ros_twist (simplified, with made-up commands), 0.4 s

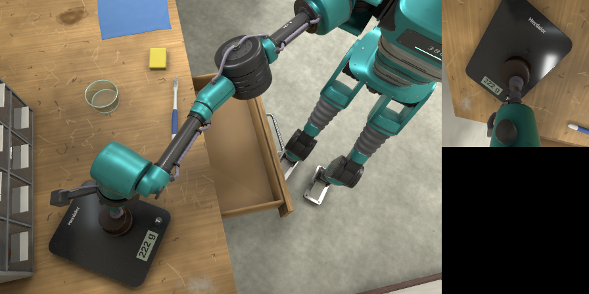R 677 -365 176, 33 -8 -94, -44 -89 -8, 40. Camera 676 -145 846, -33 -17 -93, -54 84 4

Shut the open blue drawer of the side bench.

twist: {linear: {x: -0.055, y: 0.166, z: 0.016}, angular: {x: -0.20, y: 0.08, z: 0.29}}
gripper: {position: 0.040}
